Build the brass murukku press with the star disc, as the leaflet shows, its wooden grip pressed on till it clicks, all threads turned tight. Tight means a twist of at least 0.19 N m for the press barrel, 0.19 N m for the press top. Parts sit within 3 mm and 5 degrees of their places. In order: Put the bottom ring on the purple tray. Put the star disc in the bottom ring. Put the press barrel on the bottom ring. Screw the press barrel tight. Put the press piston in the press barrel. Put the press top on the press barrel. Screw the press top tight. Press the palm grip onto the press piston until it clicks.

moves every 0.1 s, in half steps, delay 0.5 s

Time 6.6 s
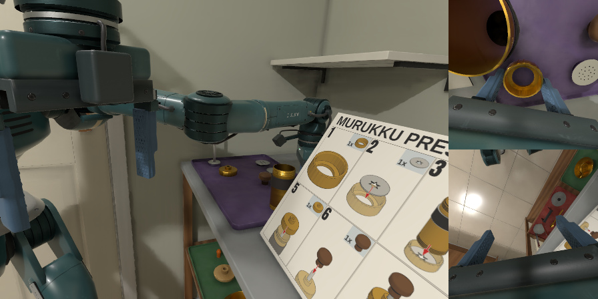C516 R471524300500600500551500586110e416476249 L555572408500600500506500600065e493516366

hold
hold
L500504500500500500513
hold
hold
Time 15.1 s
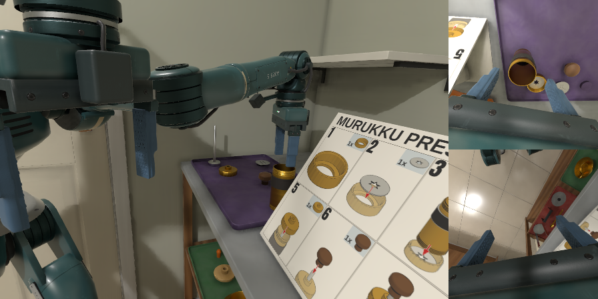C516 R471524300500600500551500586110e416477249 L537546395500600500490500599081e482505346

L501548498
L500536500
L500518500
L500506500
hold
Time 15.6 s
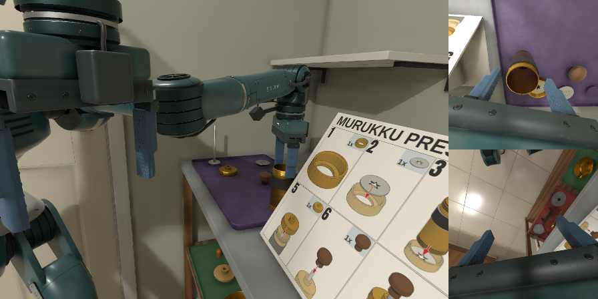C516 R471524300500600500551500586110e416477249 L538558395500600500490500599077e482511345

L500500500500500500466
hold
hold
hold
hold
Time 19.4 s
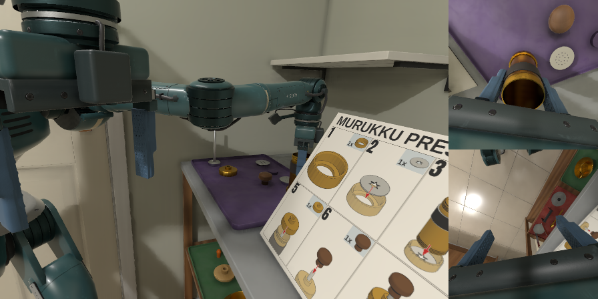C516 R471524300500600500551500586110e416477249 L554560413500600500550500587059e494511368

L500512500502610501500
L498512499500610500500
L498512499500610500500e496518496
L498512499500608500500e496522498
L498512499500610500500
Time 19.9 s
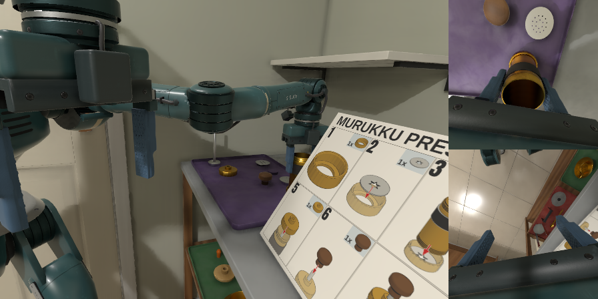C516 R471524300500600500551500586110e416477249 L554560413500600500600500500059e494512368

L498512499500610500500
L498512499500610500500
L500512500500612500500
L500512500500612500500
L498512499500608500500
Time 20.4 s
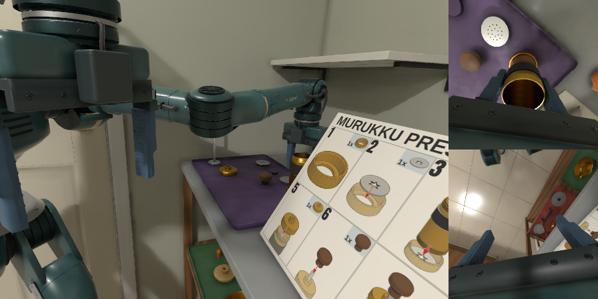C516 R471524300500600500551500586110e416476249 L554560413500600500551500414059e494514368

L497512501500610500500
L499512502502612501500
L499514502501610503500
L499514502501608503500e497524505
L499514502500610500500
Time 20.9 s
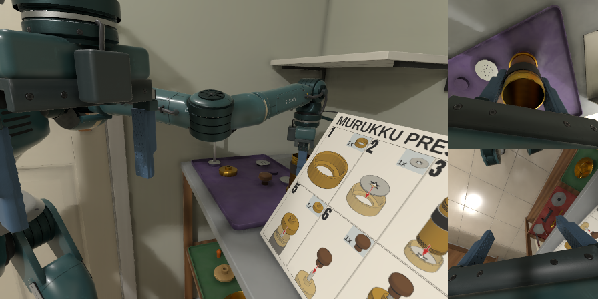C516 R471524300500600500551500586110e416477249 L554560413500600500452500412059e494516369

L499514502500612500500
L499514502502610501500
L499512502502602501500
L499506502500564500500
L499502502500522500512
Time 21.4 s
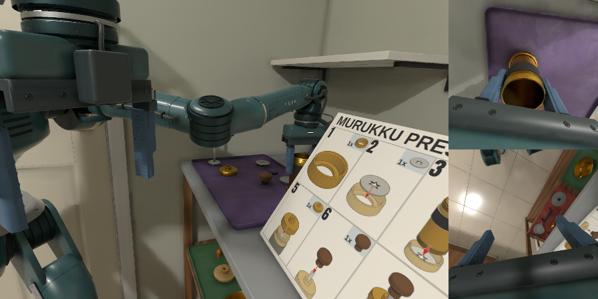C516 R471524300500600500551500586110e416477249 L554560413500600500400500498059e494520370

hold
hold
hold
L501500498500494500500
L500500500500454500500
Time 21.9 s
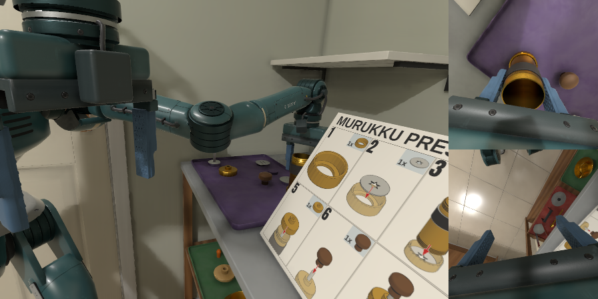C516 R471524300500600500551500586110e416477249 L554560413500600500422500563059e494522371

L500500500500412500500
L500500500500394500500
L500500500500390500500
L498498499500390500500
L498500499500390500500
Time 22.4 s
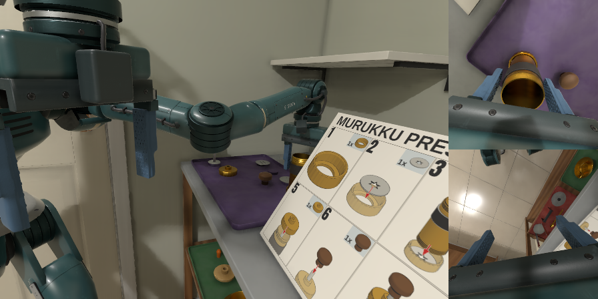C516 R471524300500600500551500586110e416477249 L554561413500600500414500551071e494521370

L501500498500392500500
L500500500500392500500
L500500500500392500500
L500500500500392500500
L501500498500392500500e497498496
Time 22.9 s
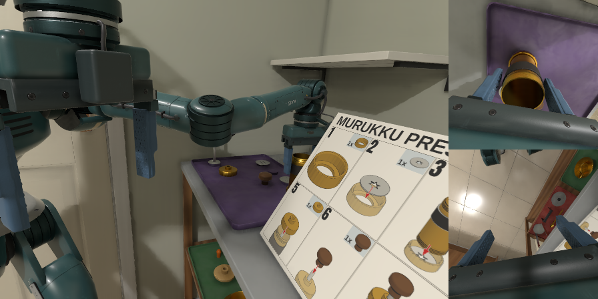C516 R471524300500600500551500586110e416477249 L553560413500600500412500452071e494518369

L500500500500390500500
L500500500500390500500
L500500500500390500500
L500500500500390500500
L502500501500398500500
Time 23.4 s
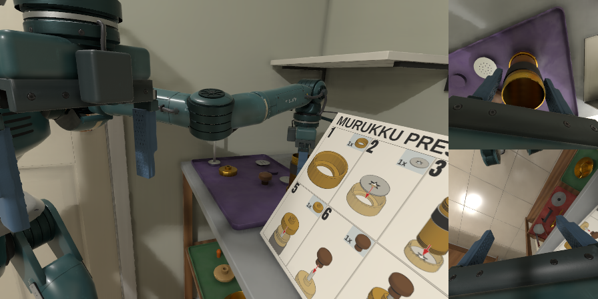C516 R471524300500600500551500586110e416477249 L554560412500600500497500400071e494515368

L500500500500438500500
L500500500500478500500
hold
hold
L500500500500502500475
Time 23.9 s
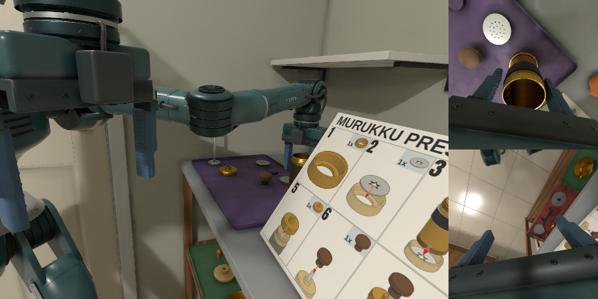C516 R471524300500600500551500586110e416477249 L554560412500600500584500446071e494513368

hold
hold
hold
hold
L500506500
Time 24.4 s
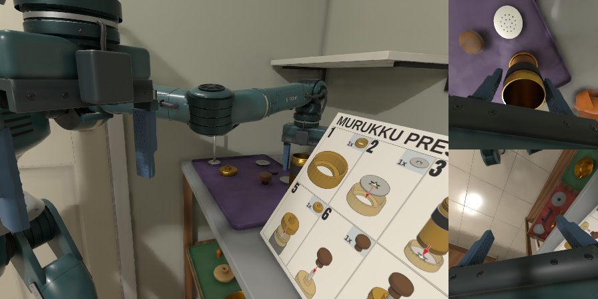C516 R471524300500600500551500586110e416477249 L554560412500600500589500454067e494513367

L500512500500508500500
L500514500500546500500
L499514502500586500500
L499514502500604500500e499520502
L499514502500610500500
L499514502500610500500
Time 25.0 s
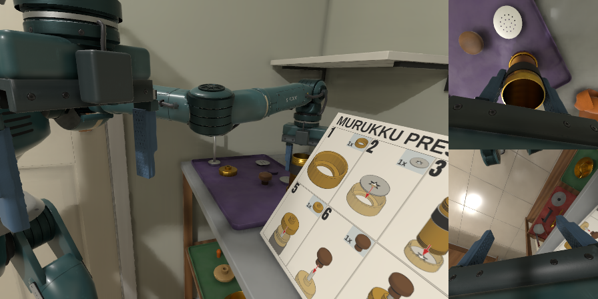C516 R471524300500600500551500586110e416477249 L554560412500600500588500453059e494513368

L499514502500610500500
L499514502500610500500
L499514502500610500500
L499514502500610500500
L501514503500610500500
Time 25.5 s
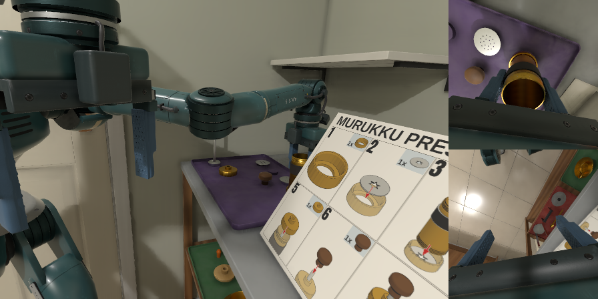C516 R471524300500600500551500586110e416477249 L554561412500600500523500403059e494515368

L501516503500608500500
L501516503500610500500e497524505
L501516503500610500500e497524505
L501516503500610500500e496520503
L501516503500608500500e497522505
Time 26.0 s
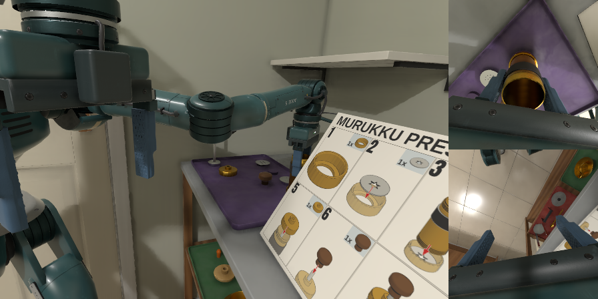C516 R471524300500600500551500586110e416477249 L554561413500600500422500438059e494517369

L501514503500602500500
L501508503500564500500
L501504503500524500512
L501502503
hold
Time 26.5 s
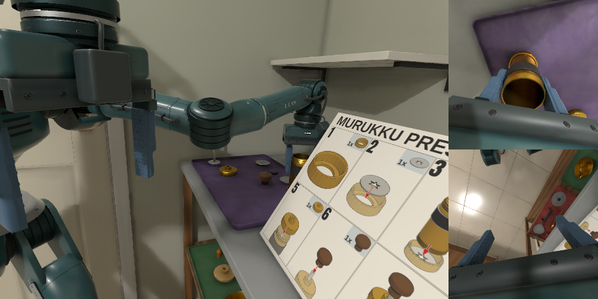C516 R471524300501600500551500586110e416477249 L554561413500600500403500526059e494521371

hold
L499500497500492500500
L498500499500454500500
L500500500500412500500
L500500500500394500500
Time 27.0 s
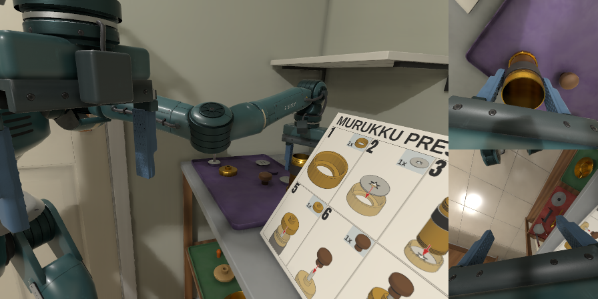C516 R472524300500600500551500586110e416477249 L554561413500600500420500561071e494522371

L500500500500390500500
L500498500501392498500
L498500499501390498500
L498500499500390500500
L500500500500390500500
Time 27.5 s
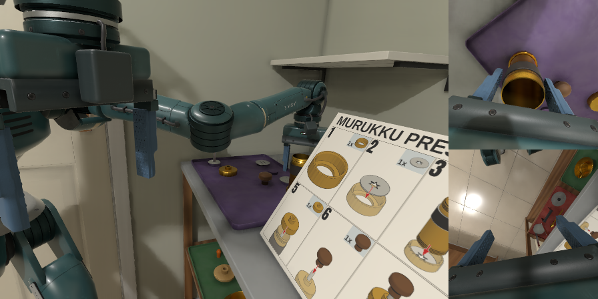C516 R471524300500600500551500586110e416477249 L554561413500600500402500520071e494520370

L500500500500392500500
L499500497500392500500
L501500498500392500500
L501500498500390500500
L500500500500390500500e500500500
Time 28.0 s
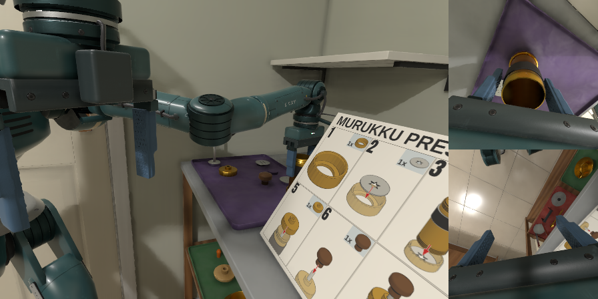C516 R471524300500600500551500586110e416477249 L554561413500600500434500425071e494517369

L500500500500392500500
L500500500500390500500
L503500499500392500500
L503500499500390500500
L500500500500390500500
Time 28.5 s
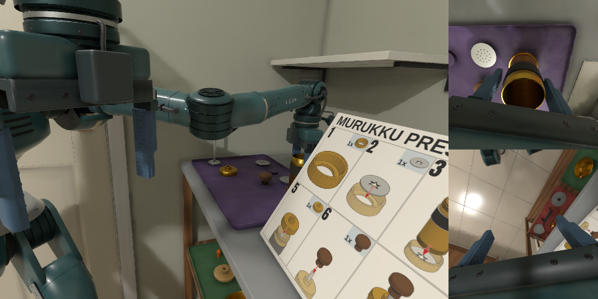C516 R471524300500600500551500586110e416477249 L554561412500600500531500405071e494515368

L500500500500390500500
L502500501500400500500
L502500501500438500500
L500500500500478500500
L500500500500496500500
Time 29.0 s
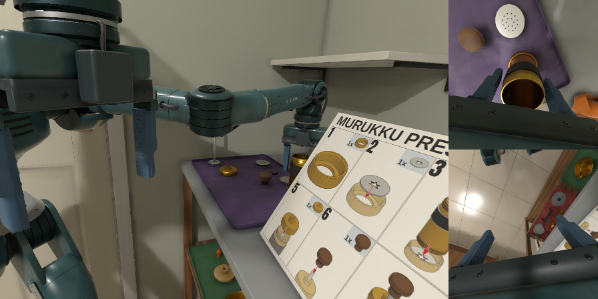C516 R471524300500600500551500586110e416477249 L554561412500600500598500480071e494513367

hold
hold
L500500500500500500475
hold
hold
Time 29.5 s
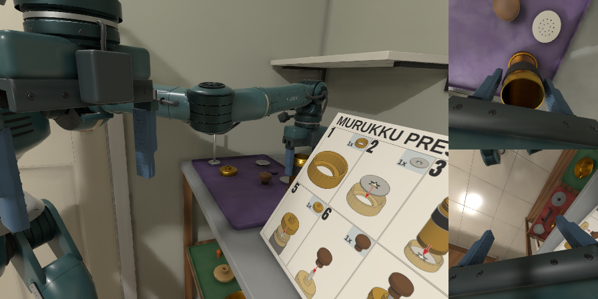C516 R471524300500600500551500586110e416477249 L554561412500600500593500538071e494512367

hold
hold
hold
hold
L500506500
L500512500500508500500
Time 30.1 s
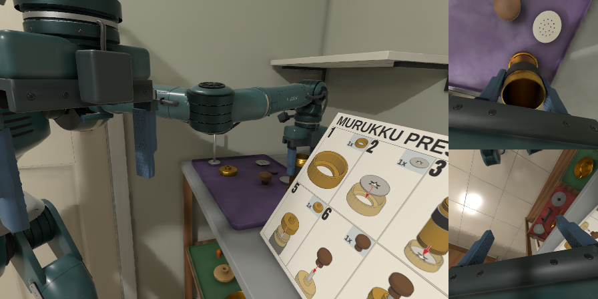C516 R471524300500600500551500586110e416477249 L554561412500600500592500538059e494512368

L500514500500544500500
L498514499500582500500
L498514499500598500500
L498516499500600500500e498522499
L498516499500602500500e498522499
L499516502500602500500
L499516502500604500500
L497516501500602500500
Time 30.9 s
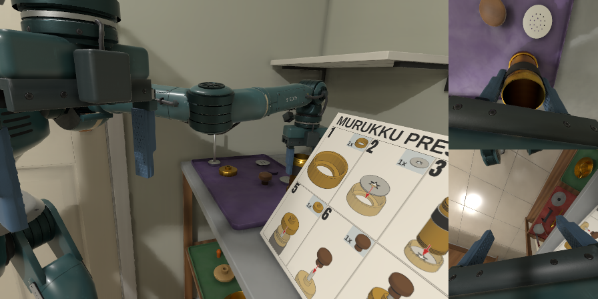C516 R471524300500600500551500586110e416477249 L554561412500600500600500498059e494512368

L499516502500600500500
L499518502500602500500
L499518502500604500500
L499518502500602500500
L499518502502600501500
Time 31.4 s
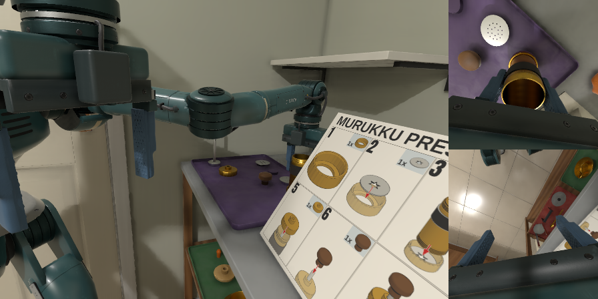C516 R471524300500600500551500586110e416477249 L554561413500600500555500416059e494515368

L499518502502602501500e498524504
L499520502502602501500
L499520502502602501500
L499520502502602501500
L499520502502598501500
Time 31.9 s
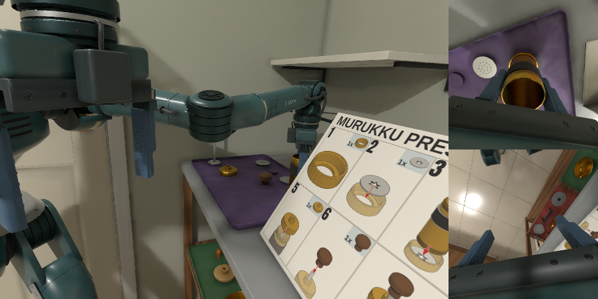C516 R471524300501600500551500586110e416477249 L554561413500600500463500407059e494517369

L499520502502586501500
L501520503502572501500
L501520503502550501500
L501520503502532501500
L501520503500518500500
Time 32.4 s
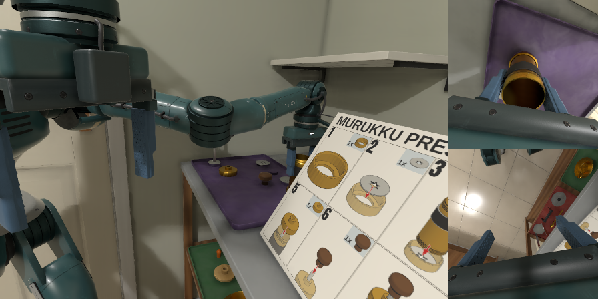C516 R471524300501600500551500586110e416477249 L554561413500600500403500477059e494520370

hold
hold
L502510501
L502502501500502500515
L502500501
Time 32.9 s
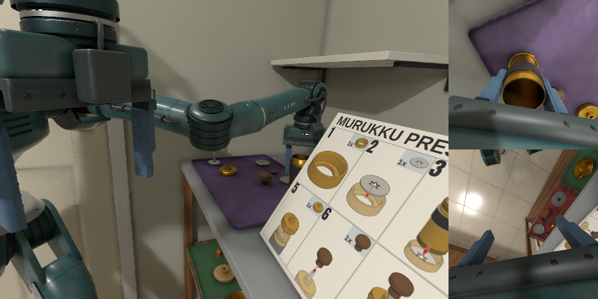C516 R471524300501600500551500586110e416477249 L554561413500600500403500525059e494521371

hold
hold
hold
hold
L499472502500488500500
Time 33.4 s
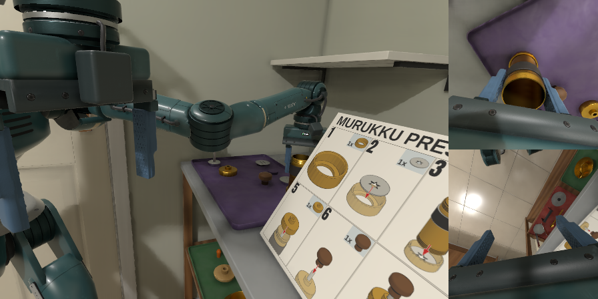C516 R472524300500600500551500586110e416477249 L554562413500600500404500527069e494521370

L496440503500478500500e505450494
L489416508500474500500e504422488
Re498500499 L480406517500474500500e502412492
L466408532500474500500e497410496
L451422545502474501462e491412496
L439446555502474501500e489424499
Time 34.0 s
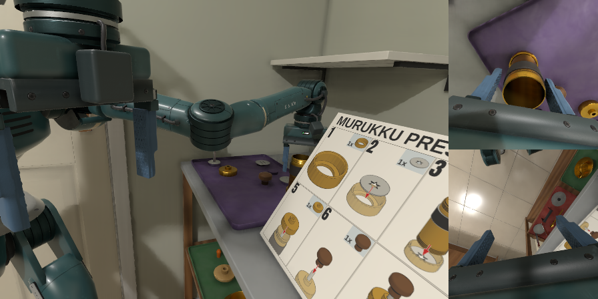C516 R472524300500600500551500586110e416477249 L554557413500600500402500521074e494516370

L429466563500474500500e493452505
L423486569500474500500
L421500573502474501500
L421506573501474503500
L422508571499474502500
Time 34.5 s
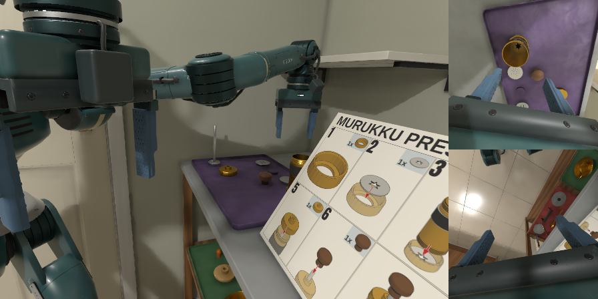C516 R471524300500600500551500586110e416476249 L545534421500600500400500496068e493492368

L422510571500474500500
L421512573500474500500
L422512571500474500500
L422512571502474501500
L424510567501474503500
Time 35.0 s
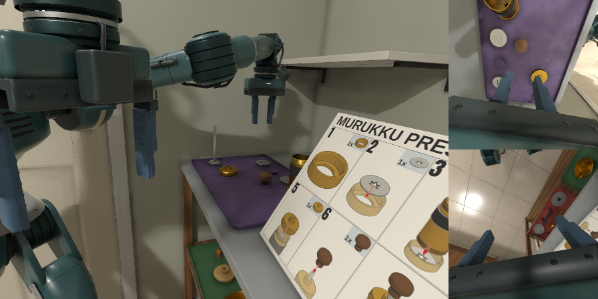C516 R471524300500600500551500586110e416477249 L524532441500600500404500471036e494490374

L430510564499474502500
L443510552500474500500e503508553
L460508536502476501500
L479504519502484501500
hold
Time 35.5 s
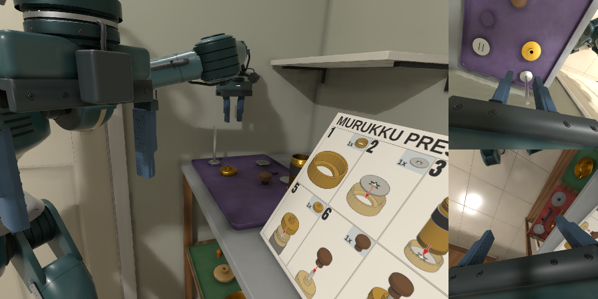C516 R471524300500600500551500586110e416477249 L502535461500600500414500448036e496489388

L500500500
hold
hold
hold
L501528498500500500492
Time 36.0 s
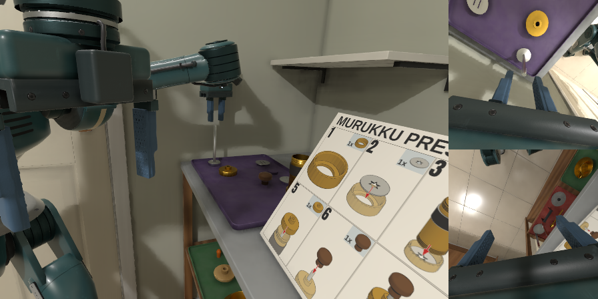C516 R471524300500600500551500586110e416476249 L491537471500600500426500432036e497490396

L502554496
L502554496
L501542498
L500524500
L500508500
hold
L500500500500500500472
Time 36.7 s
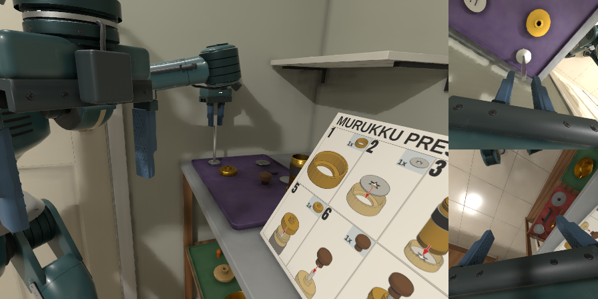C516 R471524300500600500551500586110e416476249 L491544470500600500426500433028e497494395

hold
hold
hold
hold
hold
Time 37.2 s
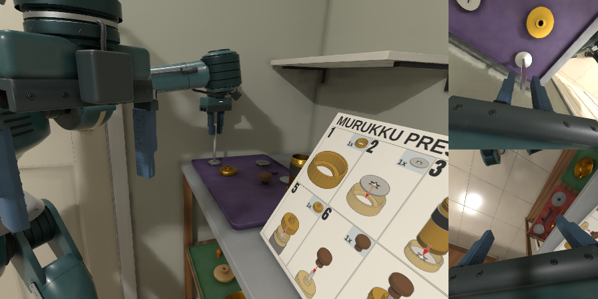C516 R471524300500600500551500586110e416476249 L491549470500600500426500433024e498495395

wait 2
L512476488500504500500
L526452475500508500500
L544442457500508500500
L561444445500508500500
L569450438500508500500
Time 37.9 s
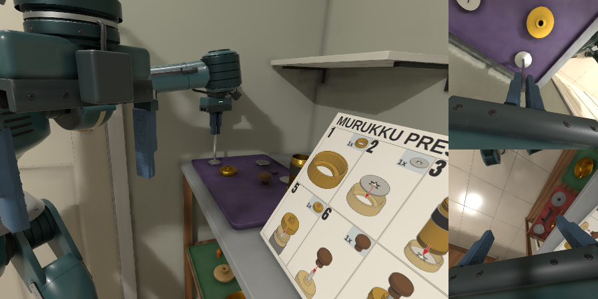C516 R471524300500600500551500586110e416476249 L491549470500600500426500433009e498495395

L570456435500508500500
L570460435500508500500
L576460433499510497500e483466458
L576462433499510497500
L573462434500508500500
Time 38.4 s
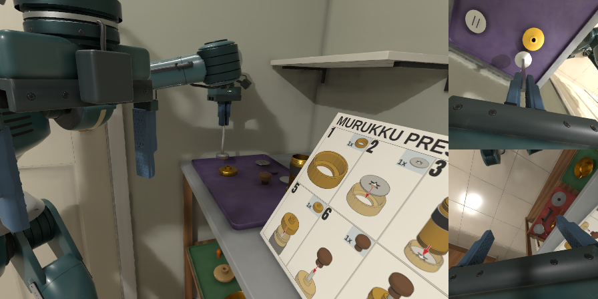C516 R471524300500600500551500586110e416476249 L503536460499600500422500438009e496490384

L573462434500508500500e484470479
L574462432500508500500e483466485
L574462432501508498500
L576466433499508497500
L574474432498508499500
